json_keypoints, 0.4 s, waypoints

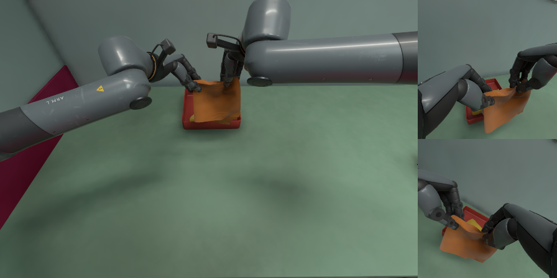R 610 -49 236, 8 17 -98, 100 1 8, 0, tips 15 41 122, 24 55 125, 6 57 125, -13 50 121. L 612 33 224, 7 -65 -76, -100 -1 -8, 0, tips 17 -34 124, 24 -51 125, 6 -51 126, -13 -48 121. Base. Head 0 49. Camera 129 0 537, 66 0 -75, 0 -100 0
{"right": {"points": [601.1, -69.7, 353.4, 600.3, -48.8, 234.8, 620.2, -48.6, 236.4], "thumb": [14.7, 41.3, 122.1], "index": [24.2, 54.9, 124.6], "middle": [5.6, 56.5, 124.6], "ring": [-12.9, 50.3, 121.0]}, "left": {"points": [603.9, 110.6, 315.2, 602.0, 32.7, 223.3, 622.3, 33.0, 224.8], "thumb": [16.8, -33.8, 124.5], "index": [23.8, -50.7, 125.0], "middle": [5.6, -50.7, 126.1], "ring": [-12.6, -47.6, 121.1]}, "base": [0.0, 0.0, 0.000], "head": [-0.001, 0.849]}

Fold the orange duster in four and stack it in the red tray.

{"right": {"points": [602.9, -70.1, 354.8, 602.7, -49.1, 236.2, 622.7, -49.0, 237.9], "thumb": [18.7, 56.0, 116.3], "index": [23.3, 44.5, 120.5], "middle": [5.6, 51.5, 122.5], "ring": [-12.9, 50.0, 121.0]}, "left": {"points": [605.9, 111.2, 316.2, 604.3, 33.0, 224.5, 624.3, 33.4, 226.1], "thumb": [18.0, -52.7, 118.4], "index": [22.8, -39.4, 121.1], "middle": [5.6, -43.7, 122.3], "ring": [-13.1, -48.1, 121.0]}, "base": [0.2, 0.0, 0.000]}
